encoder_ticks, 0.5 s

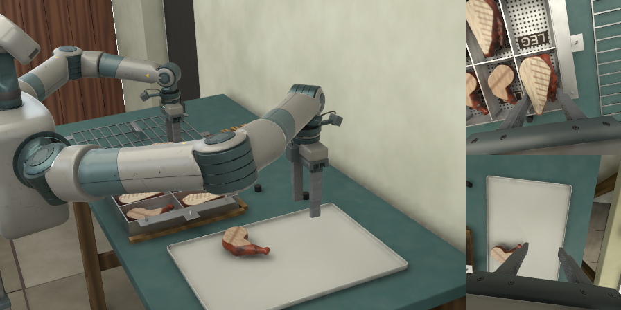R joints 117 61 -112 96 -78 91 44, 591 -449 198, 0 0 -100, -20 -98 0, 78. L joints 96 49 -101 96 -87 83 -145, 631 323 76, -1 0 -100, 19 98 0, 67. Torso joints 769. Base. Camera -249 -1512 929, 47 78 -40, 84 -54 -5
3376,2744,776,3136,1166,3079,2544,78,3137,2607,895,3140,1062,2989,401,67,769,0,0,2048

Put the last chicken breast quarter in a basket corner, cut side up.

3376,2744,776,3136,1166,3079,2544,78,3090,2603,885,3135,1025,2947,401,58,769,0,0,2048
